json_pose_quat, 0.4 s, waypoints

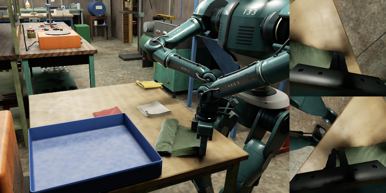R 256 63 22, 0 -1 -100, 65 76 -1, 11. L 367 175 23, 1 1 -100, 67 74 1, 2. Base. Camera 891 757 518, -43 -83 -37, -89 45 2
{"right": {"position": [0.256, 0.063, 0.022], "rotation": [0.000, 0.347, 0.938, -0.004], "gripper": 0.011}, "left": {"position": [0.367, 0.175, 0.023], "rotation": [0.002, 0.358, 0.934, 0.005], "gripper": 0.002}, "base": [0.000, 0.000, 0.000]}

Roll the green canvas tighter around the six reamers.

{"right": {"position": [0.243, 0.073, 0.024], "rotation": [0.000, 0.346, 0.938, -0.004], "gripper": 0.009}, "left": {"position": [0.354, 0.188, 0.024], "rotation": [0.001, 0.358, 0.934, 0.005], "gripper": 0.003}}
